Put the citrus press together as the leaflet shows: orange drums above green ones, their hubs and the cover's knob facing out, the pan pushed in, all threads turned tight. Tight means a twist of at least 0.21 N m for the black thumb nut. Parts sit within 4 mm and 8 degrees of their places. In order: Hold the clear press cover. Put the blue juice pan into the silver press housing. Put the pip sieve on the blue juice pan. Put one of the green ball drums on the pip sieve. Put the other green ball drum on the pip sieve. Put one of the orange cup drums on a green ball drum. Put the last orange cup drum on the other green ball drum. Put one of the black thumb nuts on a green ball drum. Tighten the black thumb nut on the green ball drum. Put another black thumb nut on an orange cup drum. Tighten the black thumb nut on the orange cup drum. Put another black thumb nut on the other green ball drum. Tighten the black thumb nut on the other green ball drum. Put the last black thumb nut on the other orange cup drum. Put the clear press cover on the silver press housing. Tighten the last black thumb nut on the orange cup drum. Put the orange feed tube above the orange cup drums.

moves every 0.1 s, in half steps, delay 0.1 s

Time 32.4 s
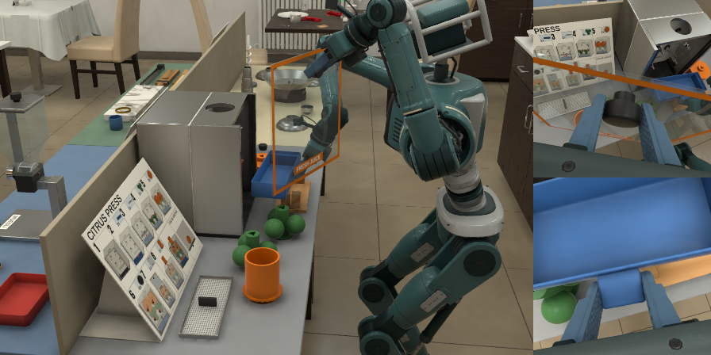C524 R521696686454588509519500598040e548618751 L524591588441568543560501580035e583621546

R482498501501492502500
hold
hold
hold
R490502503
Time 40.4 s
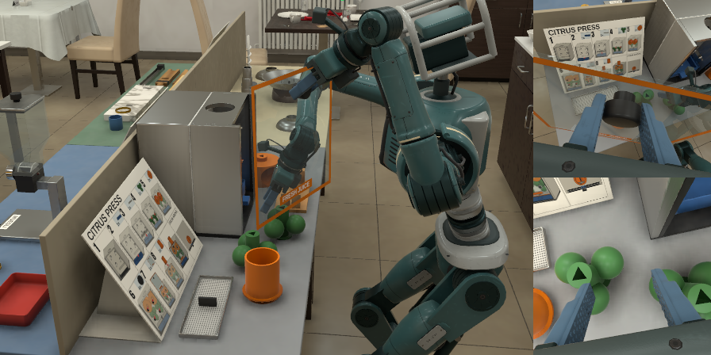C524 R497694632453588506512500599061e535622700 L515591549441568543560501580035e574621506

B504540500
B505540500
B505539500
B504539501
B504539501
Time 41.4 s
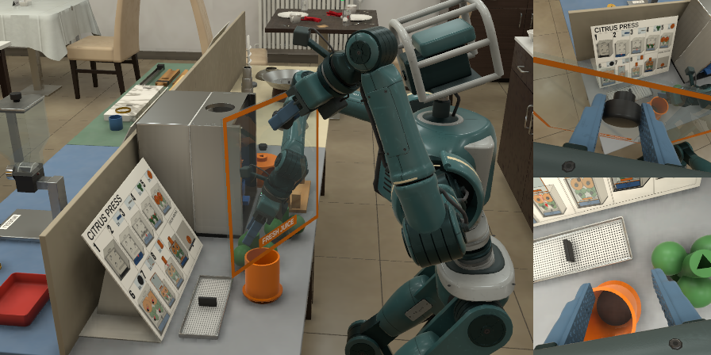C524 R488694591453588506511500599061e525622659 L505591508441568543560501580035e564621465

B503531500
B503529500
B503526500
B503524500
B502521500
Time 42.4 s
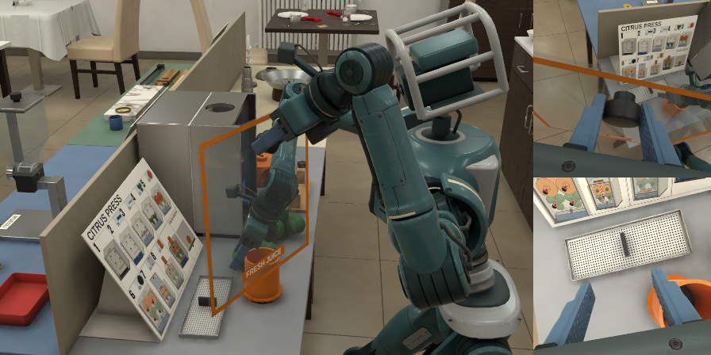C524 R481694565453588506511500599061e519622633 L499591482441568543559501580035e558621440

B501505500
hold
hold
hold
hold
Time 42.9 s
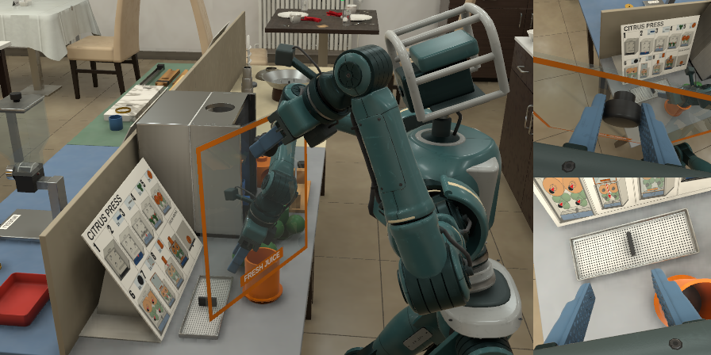C524 R481694563453588506511500599061e518622631 L498591480441568543559501580035e558621437

hold
R502494504500500500475
R501490506
R494490510
R486496512
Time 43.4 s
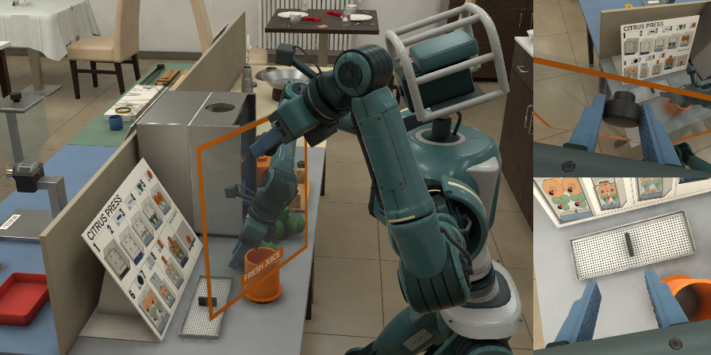C524 R481693564453588506511500599043e518621632 L498591480441568543559501580035e558621437

R477514513499500494500
R469536515498500488500
R459558513498498483500
R457572512497496479500
R461570508497496479500
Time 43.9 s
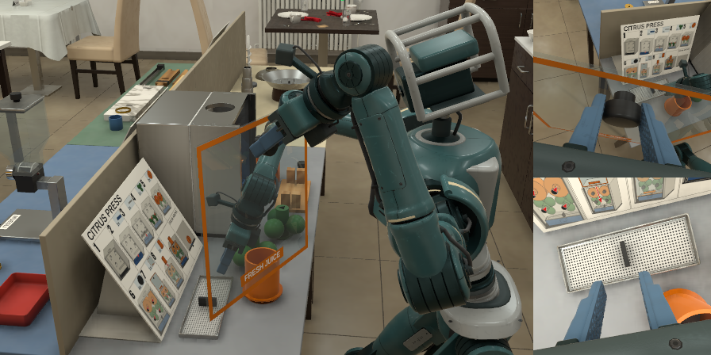C524 R473701567463593504510500599036e517627634 L498591480441568543559501580035e558621437

R471560505498498483500
R481546503499500489500
R489532501499500494500
R494516501
R498506501
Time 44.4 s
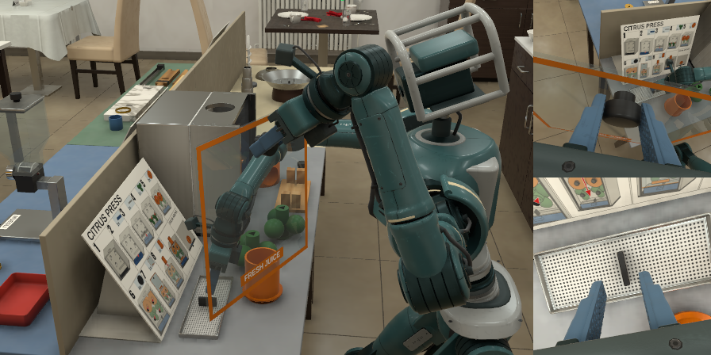C524 R466715568475597502509500600036e515639631 L498591480441568543559501580035e558621437

hold
hold
R498510501
R498522501499500503500
R496534502
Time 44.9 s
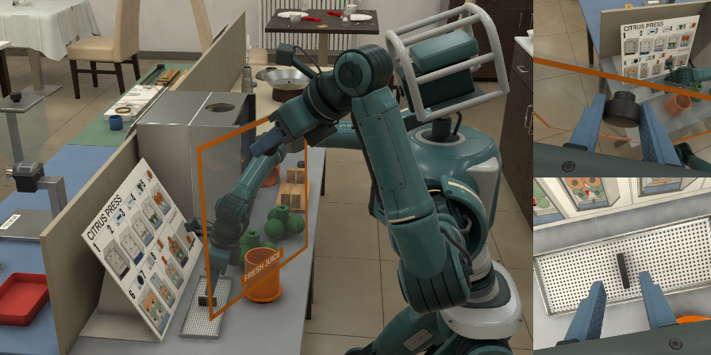C524 R466716568474597502509501600036e515640631 L498591480441568543559501580035e558621437

R495540503
R494536501500498500500
R493528499
R494520501
R496514502
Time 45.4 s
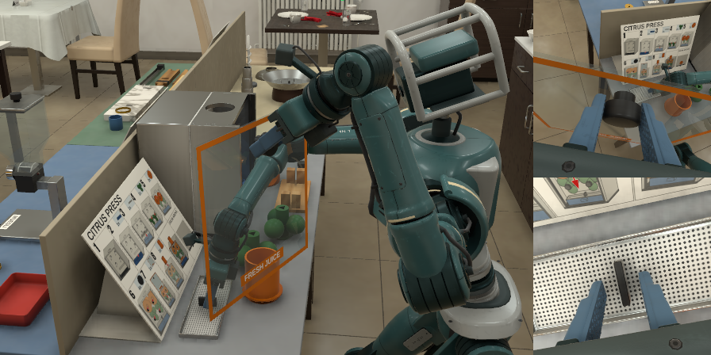C524 R464725568474596501508501600036e515646629 L498591480441568543559501580035e558621437

R498508501
hold
hold
hold
R500498500500500500464
hold
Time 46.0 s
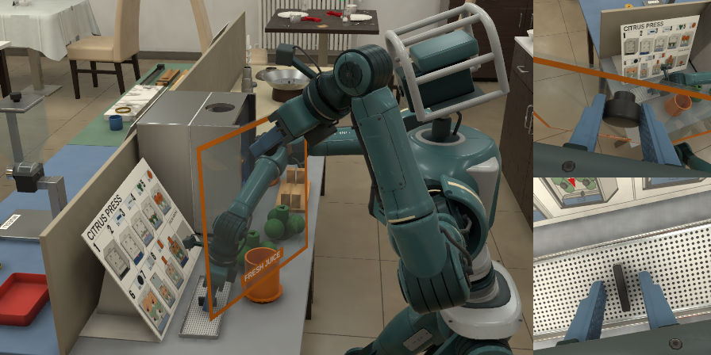C524 R464727569474596501508501600035e515647629 L498591480441568543559501580035e558621437

hold
hold
hold
hold
R501496497
R501490493
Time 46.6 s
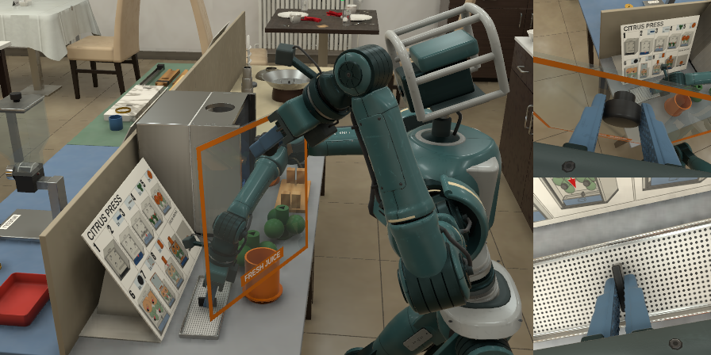C524 R464727569474596502508501600007e515647628 L498591480441568543559501580035e558621437

R499480478
R499470453
R499472436498502501500
R499482436
R499498453
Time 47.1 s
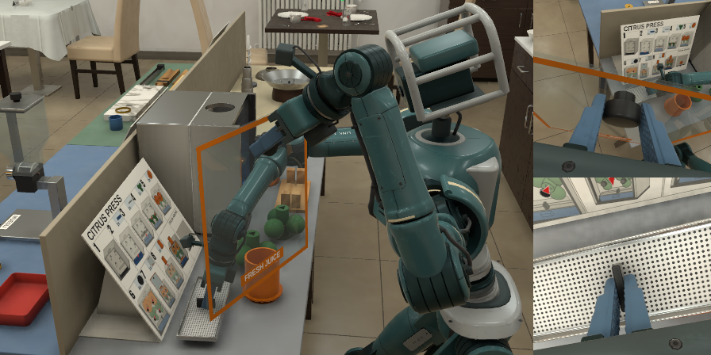C524 R464722559474596501509501600007e515645621 L498591480441568543559501580035e558621437

R501514472
R500524488
R501522497
R500516500
R500512500
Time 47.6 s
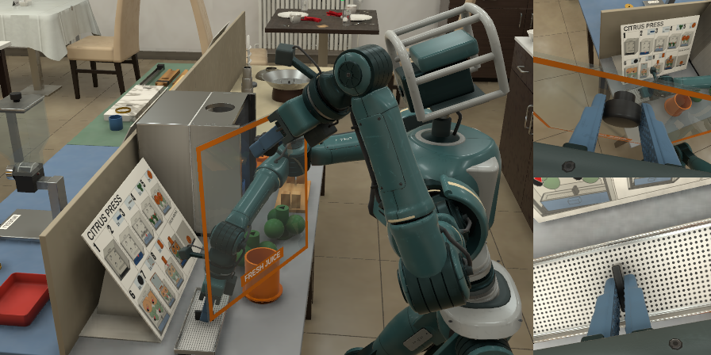C524 R464725552473596501509502600007e515649614 L498591480441568543559501580035e558621437

R500506500
R500502500
hold
hold
R500502500498500501516
hold
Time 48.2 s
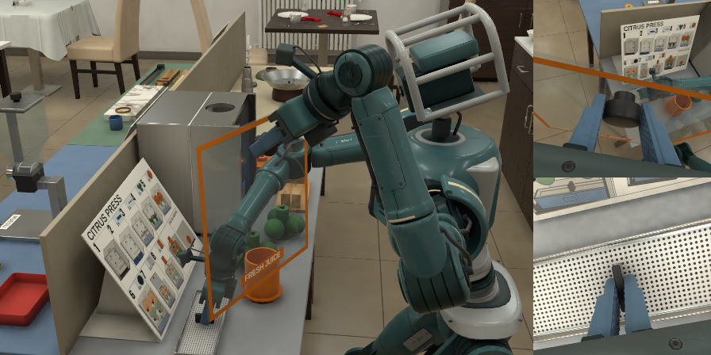C524 R464727552474596502509501600007e516650613 L498591480441568543559501580035e558621437

R500500500
hold
R500498500501500506500
R500496500502500517500
R498496501503500530500
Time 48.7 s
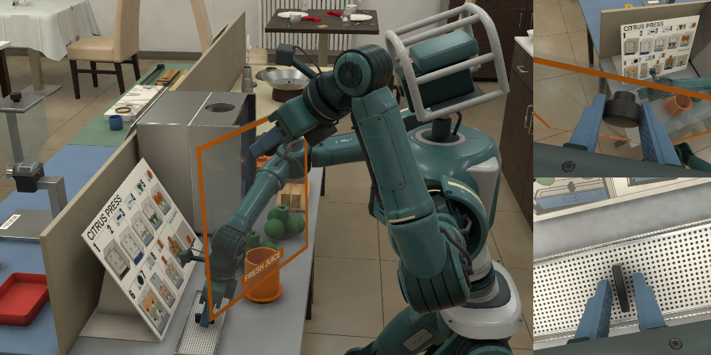C524 R464727552472596502509501600023e516650613 L498591480441568543559501580035e558621437

R496498502504500541500e498472496
R498498501505500547500e500484491
R499498498505500550500e502508495
R499498498503500546500
R497498499503500542500
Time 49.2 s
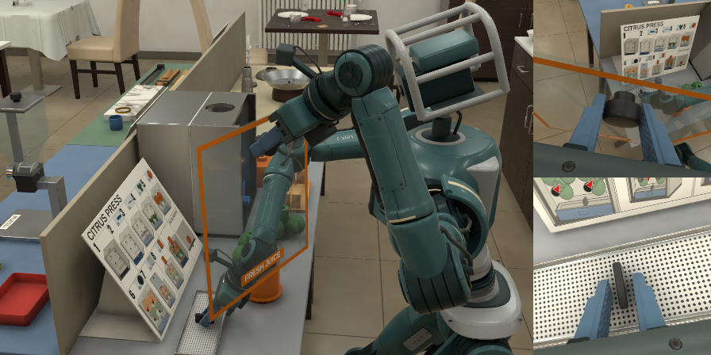C524 R463726553438578505509500600023e515646613 L498591480441568543559501580035e558621437

R500502500502500533500
R500504500502500524500
R500504500503500514500
hold
hold
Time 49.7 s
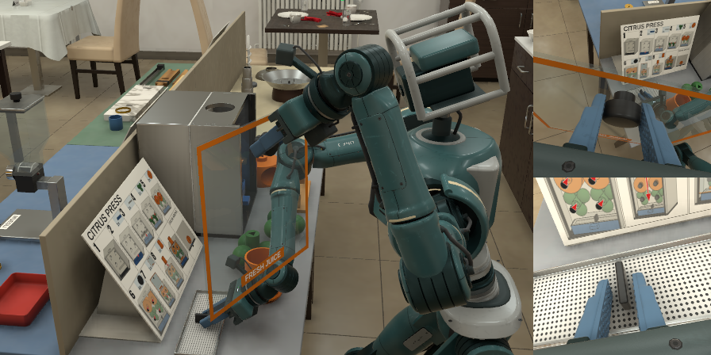C524 R463726552418557506508501600023e516650609 L498591480441568543559501580035e558621437

R501506502499502498477
hold
hold
hold
R502506499
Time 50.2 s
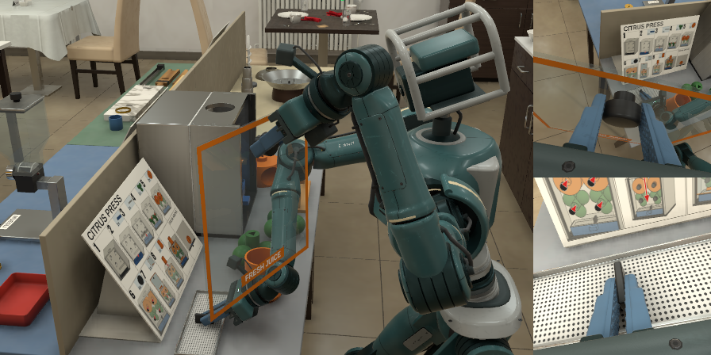C524 R463726553418556507509501600008e516650609 L498591480441568543559501580035e558621437

hold
R502502499
R500482500
R497456504
R495428516
R498414529e495430541
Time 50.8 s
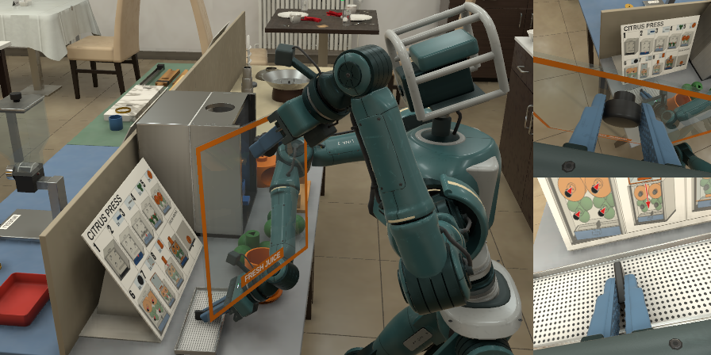C524 R463721553418557507509501600007e516647611 L498591480441568543559501580035e558621437

R507408537e499422548
R519408542
R530418543
R543432540
R556446540
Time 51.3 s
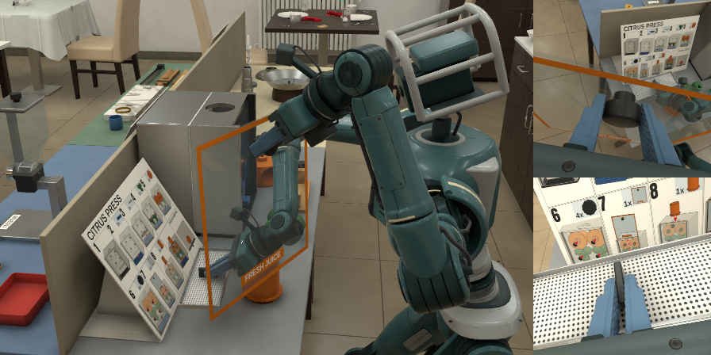C524 R466698562419558507509501600007e516629624 L498591480441568543559501580035e558621437

R567456543e515454540
R565466544
R557474542
R542480534
R528484526
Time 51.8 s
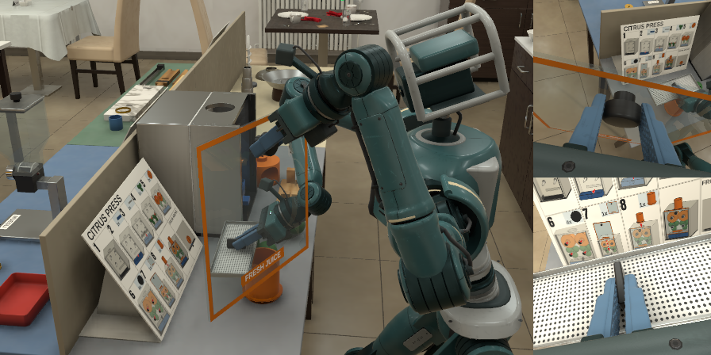C524 R482687574418557507509500600007e520618635 L498591480441568543559501580035e558621437

R513492516
hold
R501500502
hold
hold
hold
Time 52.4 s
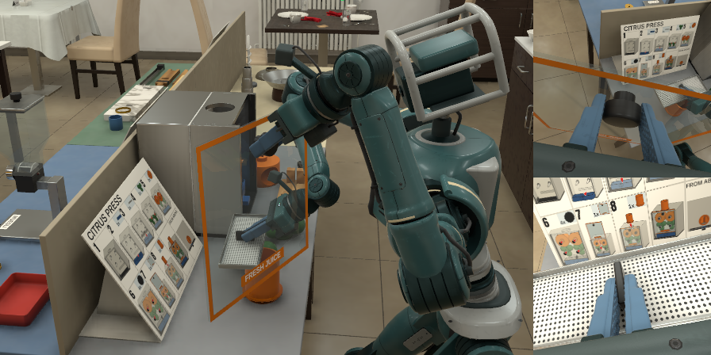C524 R486685577419558508509500600007e521616638 L498591480441568543559501580035e558621437

B500499500
B500497500
B499494500
B499491500
B499488500
B498485500
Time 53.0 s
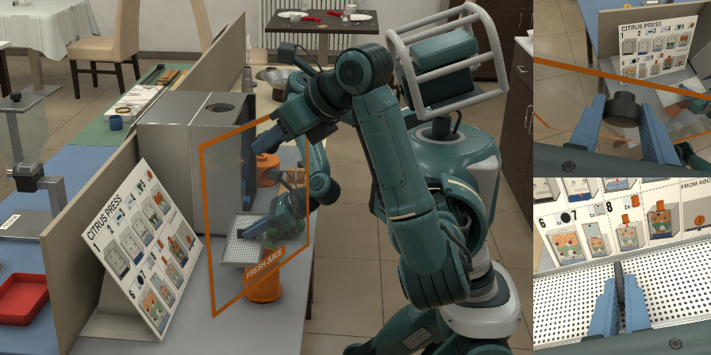C524 R487685580419558508509500600007e521616641 L499591483441568543559501580035e558621440

B498482500
B498479500
B497477500
B497475499
B497473499
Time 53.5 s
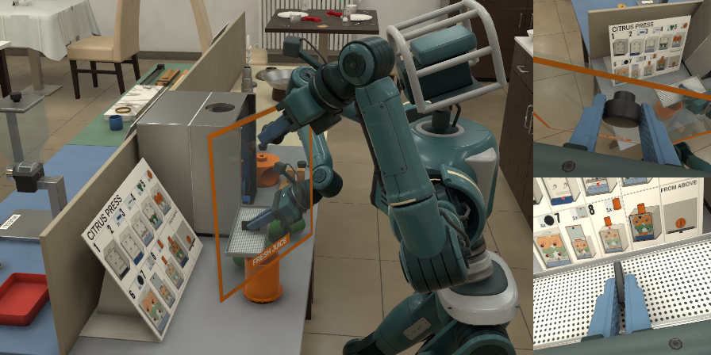C524 R489685591419558508509500600007e524616651 L501591494441568543559501580035e561621450

B497470500
B496468500
B496466500
B496465500
B496464500
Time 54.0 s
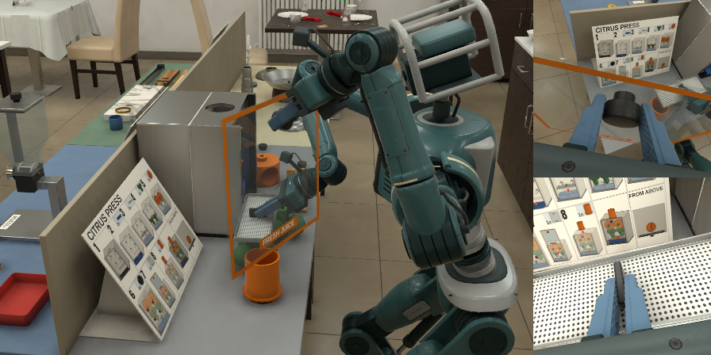C524 R494685608419558508510500600007e528616667 L506591511441568543560501580035e564621466

B496463499
B496462499
B496461500
B496460500
B495460500
